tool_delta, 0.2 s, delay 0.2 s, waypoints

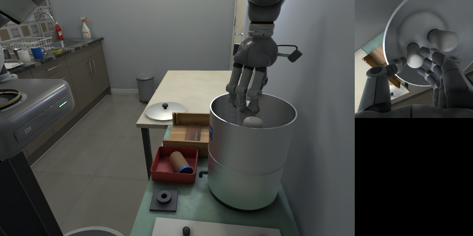R 194 268 564, -4 100 -5, -66 -7 -74, 41, tips 0 -30 176, 30 21 176, 0 35 179, -30 21 176. Base. Camera 547, -2 49 87, 100 4 0

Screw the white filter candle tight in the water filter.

R503500501500496557485t500510497i500500500m500486498r500499500 B500500500
